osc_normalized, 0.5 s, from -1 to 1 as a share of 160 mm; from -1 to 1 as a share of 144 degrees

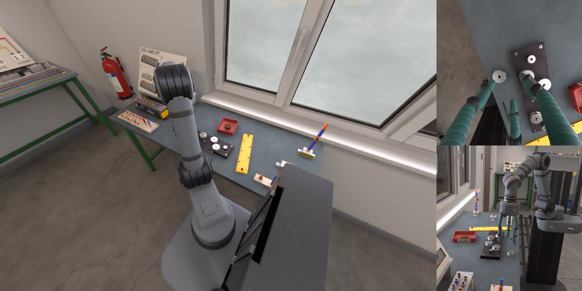R 434 -302 89, 1 -2 -100, 47 -88 2, 66. Base. Head -59 49. Camera -20 102 669, 34 -56 -75, -86 -51 0

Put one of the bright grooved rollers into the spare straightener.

[0.068, 0.142, -0.232, 0.003, -0.001, 0.017, -0.04, 0.000, 0.000, 0.000, 0.000, 0.000]
